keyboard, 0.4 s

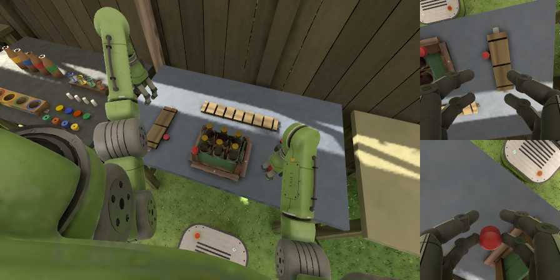R 257 679 264, 1 100 0, -95 1 -31, 26, tips 18 -21 147, 18 21 147, -18 22 147, -18 -22 147. L -255 502 502, 1 100 0, -86 0 52, 42, tips 19 29 147, 18 -29 147, -18 -29 147, -18 29 146. Base. Camera 814, 0 85 52, 100 0 0

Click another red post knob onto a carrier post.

R> a87 r2 w22 q6 middle 0 -1 -1
